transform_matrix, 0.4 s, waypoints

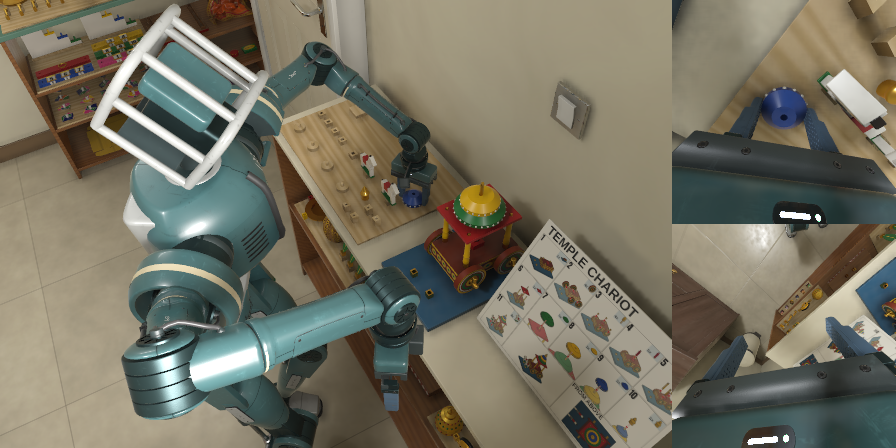R 392 -277 345, 0 0 -100, 0 100 0, 110. L 404 397 23, 0 0 -100, -89 45 0, 59. Base. Camera 432 -731 1238, -14 64 -76, 99 11 -9
right matrix: -1.000 0.000 0.000 0.392 0.000 1.000 0.001 -0.277 0.000 0.001 -1.000 0.345; gripper: 0.110
left matrix: -0.453 -0.891 -0.003 0.404 -0.891 0.453 0.000 0.397 0.001 0.003 -1.000 0.023; gripper: 0.059
base: 0.000 0.000 0.000

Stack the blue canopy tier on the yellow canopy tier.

left matrix: -0.453 -0.891 -0.002 0.438 -0.891 0.453 0.000 0.349 0.001 0.002 -1.000 0.165; gripper: 0.048
